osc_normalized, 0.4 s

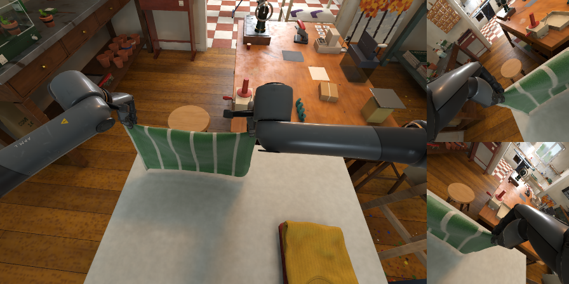R 533 -119 1034, -1 -2 -100, 99 -12 -1, 1, tips 17 36 125, 24 52 125, 6 54 125, -13 48 121. L 570 263 1032, -1 0 -100, -100 10 1, 1, tips 16 -34 125, 24 -52 125, 6 -52 125, -13 -47 121. Base. Head 0 52. Camera 126 0 1493, 62 0 -79, 0 -100 0

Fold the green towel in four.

[-0.014, -0.004, -0.035, 0.000, 0.000, 0.000, 1.00, 0.000, 0.000, 0.000, 0.000, 0.000, 0.000, 0.000, 0.000, 0.000, 0.000, 0.000, 0.000, -0.015, 0.001, -0.029, 0.000, 0.000, 0.000, 1.00, 0.000, 0.000, 0.000, 0.000, 0.000, 0.000, 0.000, 0.000, 0.000, 0.000, 0.000, 0.000, 0.000, 0.000, 0.000, 0.000, 0.000]
